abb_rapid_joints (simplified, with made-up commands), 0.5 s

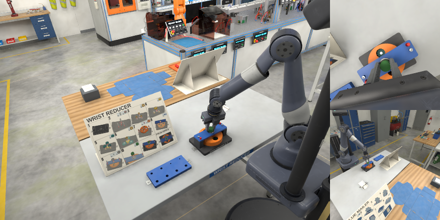R joints -36 24 109 -18 39 64, 394 192 96, 24 -7 -97, -24 -97 1, 29. Torso joints 526. Base. Camera -298 797 834, 74 -37 -56, -49 -87 -8
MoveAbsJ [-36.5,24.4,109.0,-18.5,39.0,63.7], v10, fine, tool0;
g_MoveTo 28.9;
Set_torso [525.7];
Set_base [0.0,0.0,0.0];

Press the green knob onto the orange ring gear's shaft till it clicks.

MoveAbsJ [-36.4,24.1,108.9,-18.0,39.4,63.3], v10, fine, tool0;
g_MoveTo 1.5;
Set_base [0.0,0.1,0.0];
